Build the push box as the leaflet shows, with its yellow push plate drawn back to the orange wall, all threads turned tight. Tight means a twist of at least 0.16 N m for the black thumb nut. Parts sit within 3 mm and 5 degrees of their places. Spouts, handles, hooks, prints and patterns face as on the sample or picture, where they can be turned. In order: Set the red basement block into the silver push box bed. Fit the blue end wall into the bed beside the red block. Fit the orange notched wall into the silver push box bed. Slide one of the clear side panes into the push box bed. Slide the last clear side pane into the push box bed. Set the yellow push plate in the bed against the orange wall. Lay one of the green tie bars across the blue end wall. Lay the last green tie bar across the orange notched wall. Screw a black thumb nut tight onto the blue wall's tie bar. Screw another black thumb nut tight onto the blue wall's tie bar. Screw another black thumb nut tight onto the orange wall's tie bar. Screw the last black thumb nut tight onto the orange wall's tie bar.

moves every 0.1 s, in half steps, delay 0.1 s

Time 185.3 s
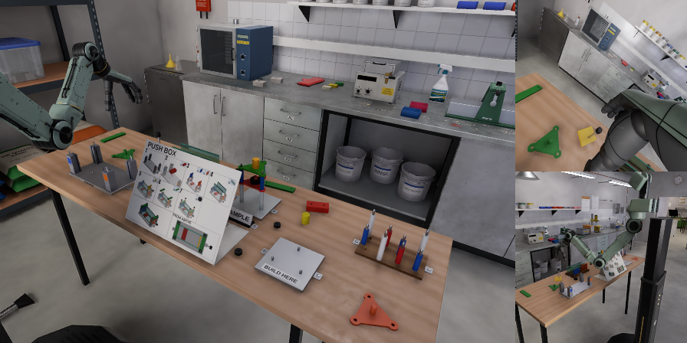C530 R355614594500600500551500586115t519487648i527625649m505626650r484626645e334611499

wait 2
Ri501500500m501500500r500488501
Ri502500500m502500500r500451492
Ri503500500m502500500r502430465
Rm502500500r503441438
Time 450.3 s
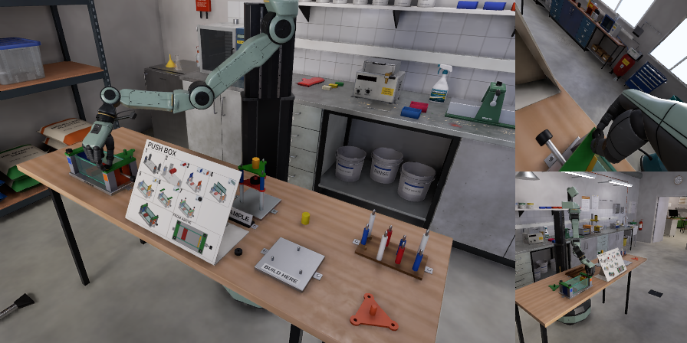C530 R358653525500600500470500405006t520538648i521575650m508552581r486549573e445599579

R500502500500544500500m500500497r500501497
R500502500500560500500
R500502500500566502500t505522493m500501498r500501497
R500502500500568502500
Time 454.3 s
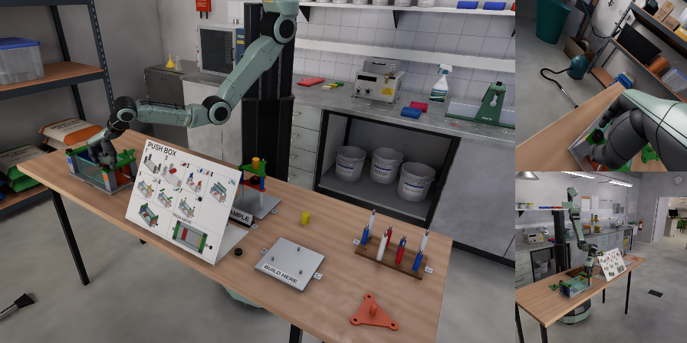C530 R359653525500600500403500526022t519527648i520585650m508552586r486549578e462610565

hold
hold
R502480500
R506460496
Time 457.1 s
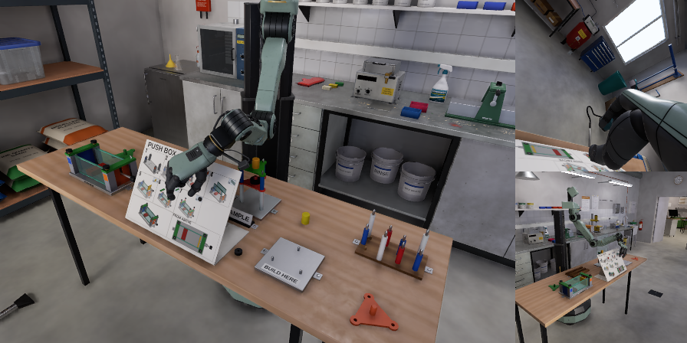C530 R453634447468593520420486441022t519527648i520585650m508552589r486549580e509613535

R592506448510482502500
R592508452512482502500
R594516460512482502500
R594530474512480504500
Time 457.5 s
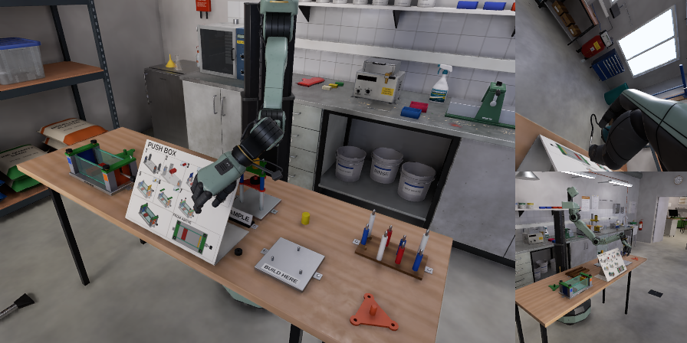C530 R476636434462589524431490428022t519527648i520585650m508552589r486549580e521607527

R582552500514482504500
R566568524514484504500
R546578538514484504500
R528580540512488504500
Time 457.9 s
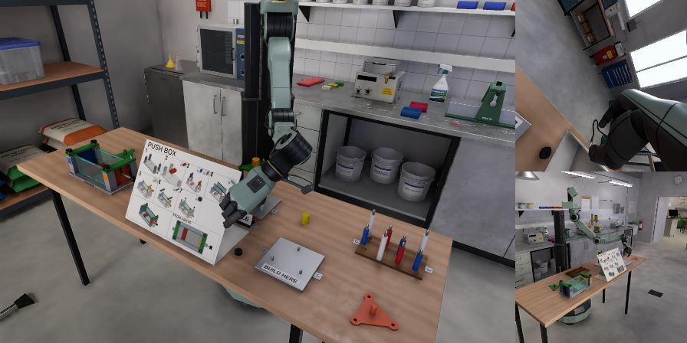C530 R493648435455585528442497419022t519527648i520585650m508552589r486549580e528611532

R510578530508492504500
R498574518504494502500
R490558508
R486538500
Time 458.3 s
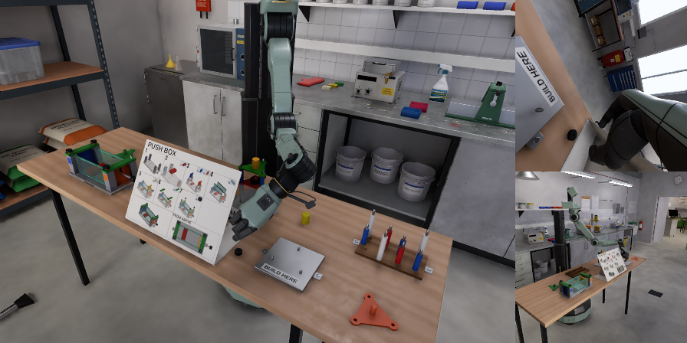C530 R495663441451582530447500415022t519527648i520585650m508552589r486549580e528615537

R490518498500500500500
hold
hold
R500500500
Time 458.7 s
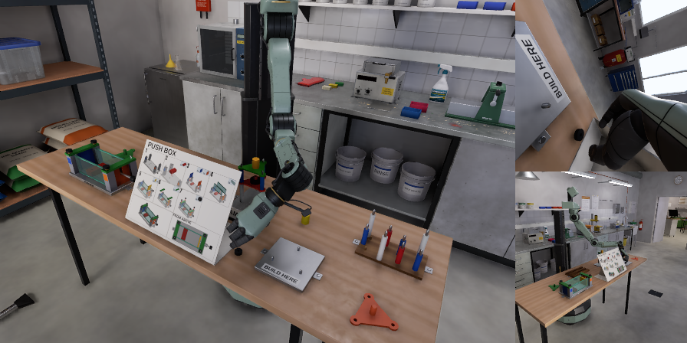C530 R493668441451582530447500415022t519527648i520585650m508552589r486549580e527615537

hold
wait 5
R500498498
hold
hold
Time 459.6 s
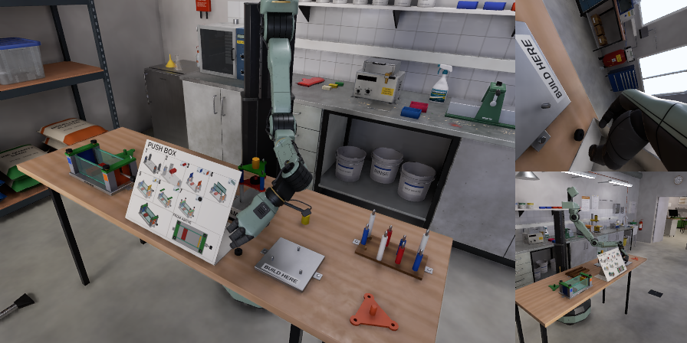C530 R493668441451582530447500415022t519527648i520585650m508552589r486549580e527615537

hold
R500520502
R498538502
R498546500
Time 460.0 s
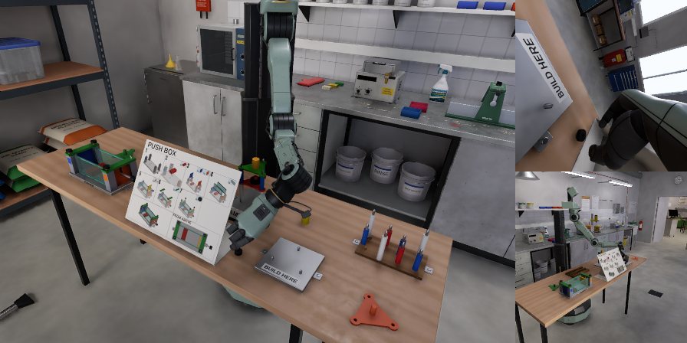C530 R493673441451582530447500415022t519527648i520585650m508552589r486549580e527615537

R498544500
R500536500
R500524500
R500510502
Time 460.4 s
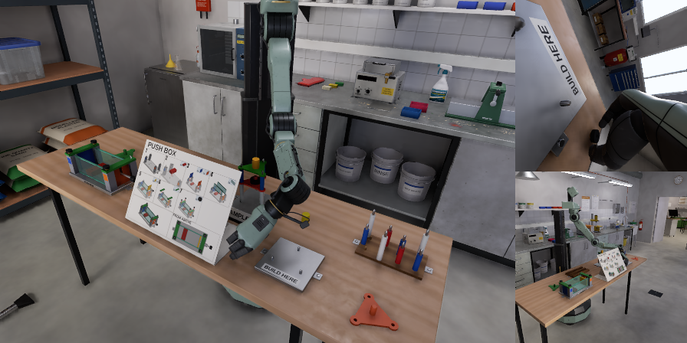C530 R492680441451582530447500415022t519527648i520585650m508552589r486549580e527614535

R500504502
hold
hold
Rt500504500i500496500r500500499
Rt501510499i501491499m500500497r500500496
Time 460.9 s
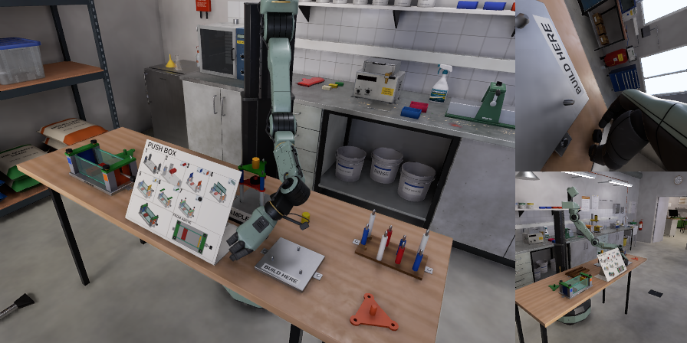C530 R492681441451582530447500415021t519528648i520584650m508552589r486549580e527614535

Rt501512498i501488498m500500496
Rt501506499i501494499r500500496
Rt500499500i500501500m500500496r500500497
Rt500499501m500500496r500500497
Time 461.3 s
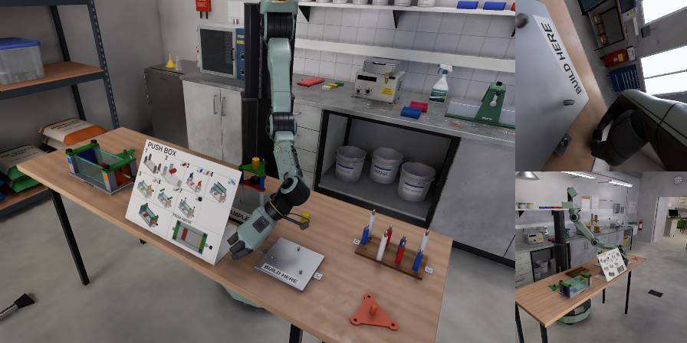C530 R492681441451582530447500415011t520535647i521577649m508552585r486549575e527614536

Ri500500501r500501497
Rm500501498
R500500500t500502500i500498500r500501500
R500500500t500503500i500497500
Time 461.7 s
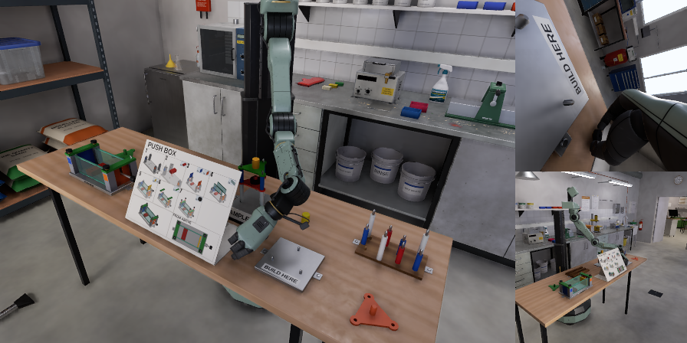C530 R492681441451582530447500415012t520535648i521578650m508553581r486550572e527614535

Rm500500501
Rt500503499
Rt500504499i500496499
hold
